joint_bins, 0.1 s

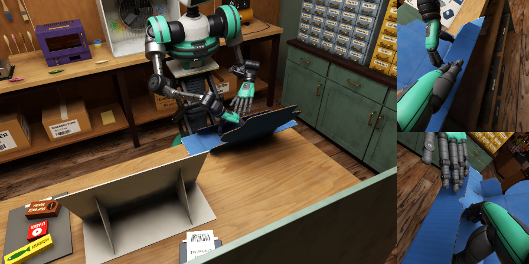R joints 57 16 -38 65 68 -78 -56, 589 -54 816, 1 1 -100, 17 99 1, 83, tips 16 -3 124, 21 95 125, 4 95 124, -13 97 122, -28 97 106. L joints 15 13 -15 120 30 -86 -18, 451 84 829, 3 -2 -100, -71 71 -4, 30, tips 56 -104 74, 27 -144 97, 4 -155 101, -18 -142 101, -40 -123 85. Torso joints 230. Base. Camera 1532 -554 1584, -77 28 -58, 38 92 -6

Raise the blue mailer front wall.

128 128 128 127 128 128 128 216 128 128 128 128 128 128 128 128 128 128 128 128 128 128 128 120 130 130 137 129 131 128 81 128 128 128 128 128 128 128 130 130 128 130 129 128 128 128 128 128 128 128
